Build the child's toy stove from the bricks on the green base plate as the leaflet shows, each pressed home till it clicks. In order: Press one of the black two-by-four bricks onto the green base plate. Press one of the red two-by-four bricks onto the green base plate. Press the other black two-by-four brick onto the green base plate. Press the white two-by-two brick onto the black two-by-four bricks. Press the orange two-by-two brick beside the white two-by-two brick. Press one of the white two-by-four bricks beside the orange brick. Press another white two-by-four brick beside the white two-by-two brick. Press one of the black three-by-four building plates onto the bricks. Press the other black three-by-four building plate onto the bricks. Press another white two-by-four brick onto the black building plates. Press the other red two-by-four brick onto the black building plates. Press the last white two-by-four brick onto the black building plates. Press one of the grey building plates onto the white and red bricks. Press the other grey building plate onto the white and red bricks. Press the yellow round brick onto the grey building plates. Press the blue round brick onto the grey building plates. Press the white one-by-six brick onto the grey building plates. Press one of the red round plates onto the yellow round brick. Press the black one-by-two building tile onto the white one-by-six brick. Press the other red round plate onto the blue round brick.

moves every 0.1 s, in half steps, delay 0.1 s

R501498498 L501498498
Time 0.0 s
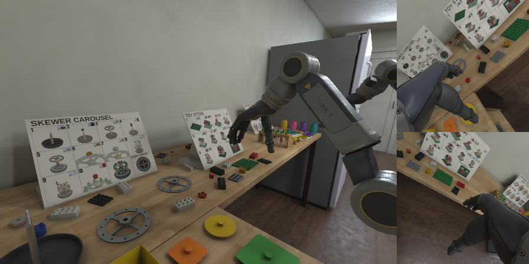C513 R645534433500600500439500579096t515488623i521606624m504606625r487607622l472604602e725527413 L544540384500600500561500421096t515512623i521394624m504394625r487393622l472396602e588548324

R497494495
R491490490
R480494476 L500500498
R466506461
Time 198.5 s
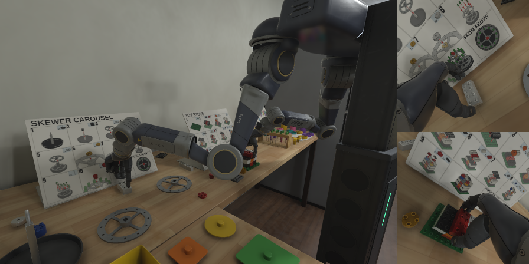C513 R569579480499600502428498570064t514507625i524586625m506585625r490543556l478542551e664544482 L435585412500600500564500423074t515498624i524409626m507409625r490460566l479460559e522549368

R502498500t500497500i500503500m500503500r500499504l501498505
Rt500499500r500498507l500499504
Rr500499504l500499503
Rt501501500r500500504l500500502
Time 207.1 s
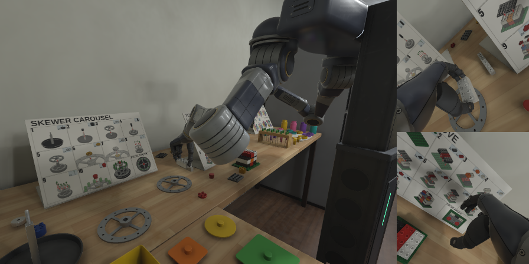C513 R570547508500600500422500562071t515504625i524589625m506589625r490540566l479539560e661531498 L492575439500600500567500426058t515489624i524416625m506416625r490458556l478458551e513525340

L593488544
L593488544500498500500
L594488541
L595488543
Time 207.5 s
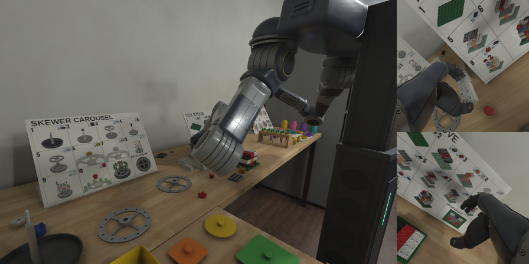C513 R570547508500600500422500562071t515504625i524589625m506589625r490540566l479539560e661531498 L512572449500600500568500427058t514489624i524416625m506416625r490457556l478458551e514537354

L593488544
L593488544500498500500
L593488544
L588490541
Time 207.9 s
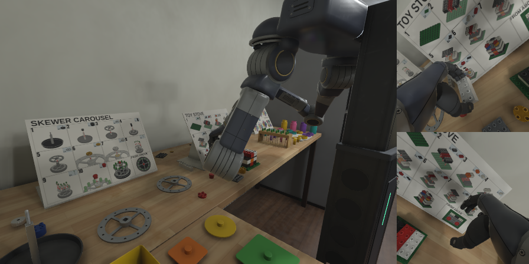C513 R570547508500600500422500562071t515504625i524589625m506589625r490540566l479539560e661531498 L533570459500600500569500427058t514489624i524416625m506416625r490457556l478458551e523550373

L576494533500498500500e643536540
L568496527e667520518
L566496527e659500511
L567498531e631486514
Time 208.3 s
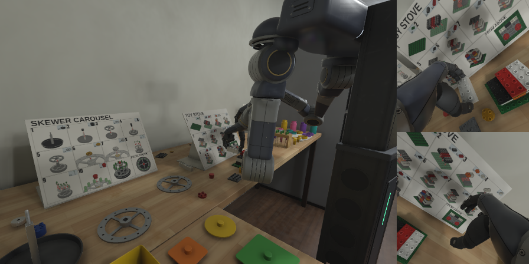C513 R571547508500600500422500562071t515504625i524589625m506589625r490540566l479539560e661531498 L551568467501600499570499428058t514489624i524416625m506416625r490457556l478458551e554558383

L558504527e581484513
L537512518e532492507
L516512506e506498501
L506506501
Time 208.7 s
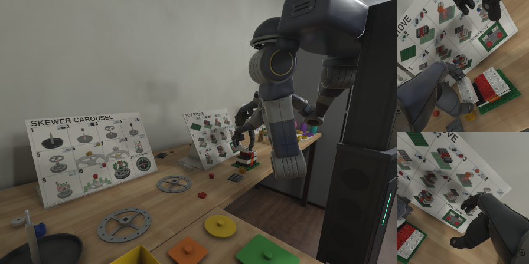C513 R571547508500600500422499562071t515504625i524589625m506589625r490540566l479539560e661531498 L563569473500600500570500428058t514489624i524416625m506416625r490457556l478458551e574556386

L501500498
hold
hold
hold
hold
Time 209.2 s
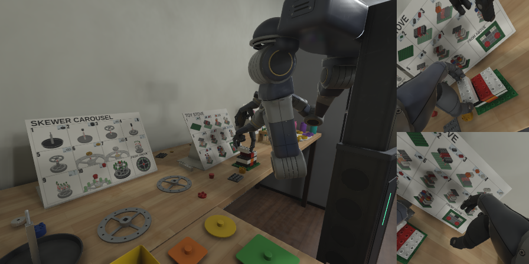C513 R571547508500600500422500562071t515504625i524589625m506589625r490540566l479539560e661531498 L564570474500600500570500428058t514489624i524416625m506416625r490457556l478458551e574556385

hold
L497500497
L497500495500498500500
hold
hold
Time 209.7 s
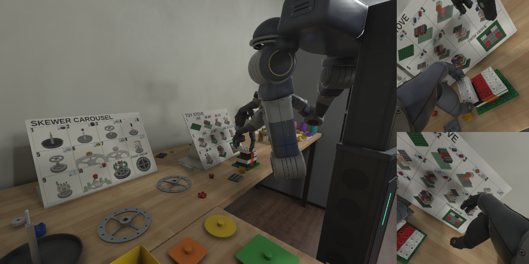C513 R571547508500600500422500562071t515504625i524589625m506589625r490540566l479539560e661531498 L563570473500600500570500429058t514489624i524416625m506416625r490457556l478458551e573556385

Lt503466492
hold
L500502498500500498500
L500504500500498498500
L500512500
L500520498
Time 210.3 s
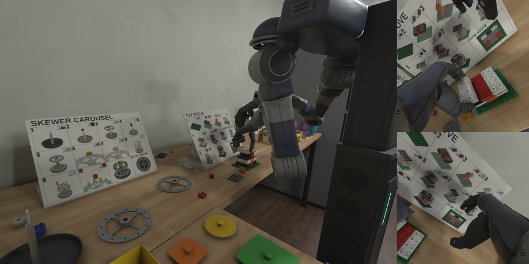C513 R571547508500600500422500562071t515504625i524589625m506589625r490540566l479539560e661531498 L563571474501600500571499430058t514489624i524416625m506416625r490457556l478458551e574556385

L499524496
L499522496
L500514500
L502504500e499500502
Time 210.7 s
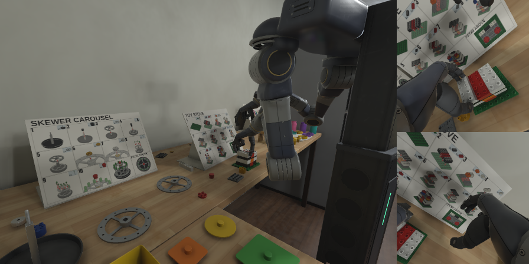C513 R571547508500600500422500562071t515504625i524589625m506589625r490540566l479539560e661531498 L563576474501600500571499429058t514489624i524416625m506416625r490457556l478458551e569557384

L502500500e499500502
L501502498e499500502
L501504498e498500500
L500504498e496500501
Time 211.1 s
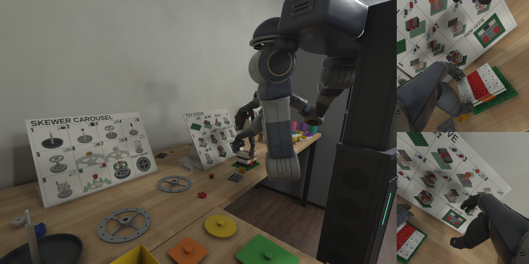C513 R571547508500600500422500562071t515504625i524589625m506589625r490540566l479539560e661531498 L563577474501600500571499430058t514489624i524416625m506416625r490457556l478458551e568557384

L500508498e492500500
L500512498
L500516498
L500520498
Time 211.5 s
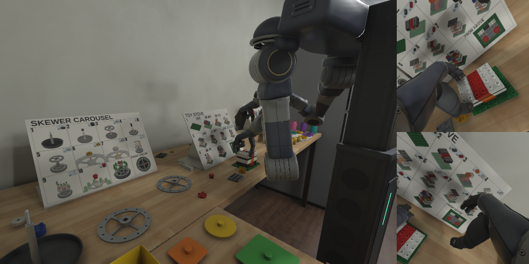C513 R571547508500600500422499562071t515504625i524589625m506589625r490540566l479539560e661530498 L563577474501600501571500430058t514489624i524417625m506417625r490457556l478458551e567557384

L500524498498500499500t504465493m500518497
L500526498
L501524498
hold
